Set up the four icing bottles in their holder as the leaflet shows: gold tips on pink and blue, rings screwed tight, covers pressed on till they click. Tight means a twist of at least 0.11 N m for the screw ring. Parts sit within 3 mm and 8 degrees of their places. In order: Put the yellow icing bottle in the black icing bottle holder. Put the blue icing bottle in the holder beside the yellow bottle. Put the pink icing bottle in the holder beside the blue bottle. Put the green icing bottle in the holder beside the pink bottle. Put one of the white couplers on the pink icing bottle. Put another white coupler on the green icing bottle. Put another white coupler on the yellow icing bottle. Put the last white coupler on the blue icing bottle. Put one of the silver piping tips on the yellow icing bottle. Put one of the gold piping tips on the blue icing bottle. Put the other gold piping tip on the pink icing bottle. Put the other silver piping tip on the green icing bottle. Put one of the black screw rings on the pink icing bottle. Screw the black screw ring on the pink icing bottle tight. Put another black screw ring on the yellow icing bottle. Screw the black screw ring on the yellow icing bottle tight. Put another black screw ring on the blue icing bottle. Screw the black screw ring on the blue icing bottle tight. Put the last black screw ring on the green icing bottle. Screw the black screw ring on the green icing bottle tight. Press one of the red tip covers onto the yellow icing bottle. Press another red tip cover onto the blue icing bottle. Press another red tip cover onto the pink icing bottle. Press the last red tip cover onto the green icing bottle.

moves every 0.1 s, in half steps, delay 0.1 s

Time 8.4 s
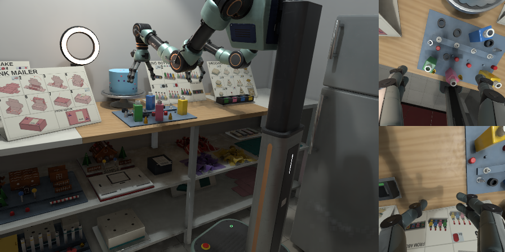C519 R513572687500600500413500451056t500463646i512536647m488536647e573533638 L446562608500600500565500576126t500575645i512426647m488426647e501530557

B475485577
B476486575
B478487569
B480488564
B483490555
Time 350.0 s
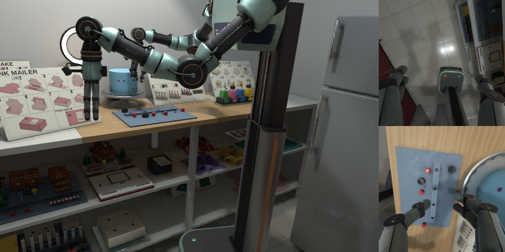C519 R436567636500600500432500573042t500470645i512529647m488529647e513518658 L434562463500600500479500598126t500575645i512426647m488426647e508530477

hold
hold
hold
hold
hold
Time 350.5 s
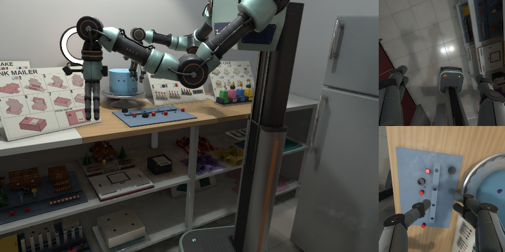C519 R436567636500600500432500573042t500470645i512529647m488529647e513518658 L434562463500600500478500598126t500575645i512426647m488426647e508530476

R497506496500498500500
R493520495500494500500
R483536495500478500500
R475550495500460502500
R469560486500442502500
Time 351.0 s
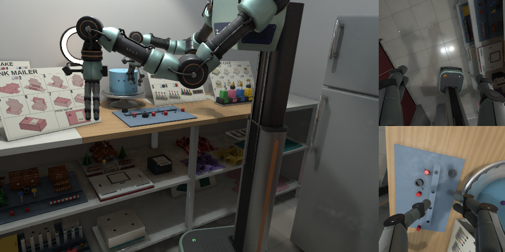C519 R432574636500600500421501561042t500470645i512529647m488529647e510525650 L434562463500600500478500598126t500575645i512426647m488426647e508530476

R466566480500430502500
R465566476500426502500
R468562480500428502500
R471558496500430502500
R472554516501434504500
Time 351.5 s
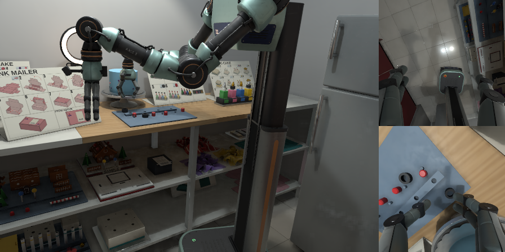C519 R423591631500600499400500506042t500470645i512529647m488529647e504533637 L434562463500600500478500598126t500575645i512426647m488426647e508530476

R482546522503444504500
R489538518503454504500
R496528509500468502500
R499516504500480502500
R502508502500488502500
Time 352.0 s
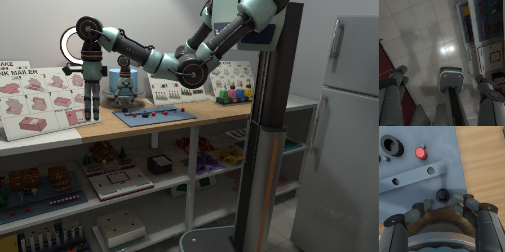C519 R419602635499600499406499465042t500470645i512529647m488529647e499533631 L434562463500600500478500598126t500575645i512426647m488426647e508530477

R502502500500494500500
R504500499
hold
hold
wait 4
R502508498500500502500
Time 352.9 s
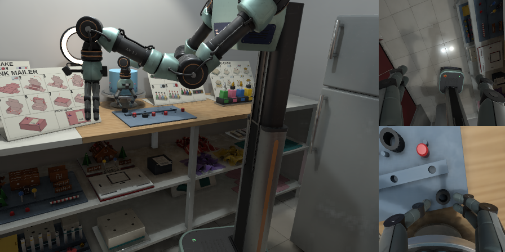C519 R419603636499600499408499461042t500470645i512529647m488529647e499533631 L434562463500600500478500598126t500575645i512426647m488426647e508530477

R502520498
R502526498
R502524498
R501518496
R502508498502500502500
